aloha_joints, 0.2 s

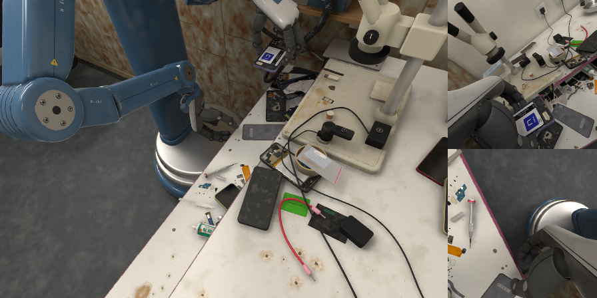R joints 33 51 -111 121 -5 -60 -101, 337 -171 14, 75 40 -53, -47 -25 -85, 45, tips 21 34 177, 33 99 178, 9 100 178, -14 57 93, -30 55 84. L joints -16 -3 -39 137 -32 -92 23, 416 -4 256, 0 0 -100, -100 0 0, 70, tips 21 -20 177, 33 -112 178, 9 -111 177, -14 -60 80, -31 -60 72. Torso joints 540. Camera 739 -696 797, -38 46 -80, 83 54 -9
[-0.278, -0.050, -0.687, 2.386, -0.558, -1.599, 0.410, 0.51, 0.021, -0.020, 0.177, 0.033, -0.112, 0.178, 0.009, -0.111, 0.177, -0.014, -0.060, 0.080, -0.031, -0.060, 0.072, 0.569, 0.886, -1.936, 2.111, -0.093, -1.041, -1.769, 0.33, 0.021, 0.034, 0.177, 0.033, 0.099, 0.178, 0.009, 0.100, 0.178, -0.014, 0.057, 0.093, -0.030, 0.055, 0.084, 0.540]

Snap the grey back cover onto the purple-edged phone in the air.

[-0.277, -0.050, -0.687, 2.386, -0.558, -1.600, 0.409, 0.40, 0.023, -0.052, 0.171, 0.032, -0.095, 0.176, 0.008, -0.095, 0.173, -0.015, -0.060, 0.079, -0.030, -0.059, 0.072, 0.572, 0.870, -1.932, 2.091, -0.082, -1.034, -1.770, 0.33, 0.021, 0.034, 0.176, 0.033, 0.099, 0.178, 0.009, 0.100, 0.178, -0.014, 0.057, 0.094, -0.030, 0.055, 0.084, 0.540]
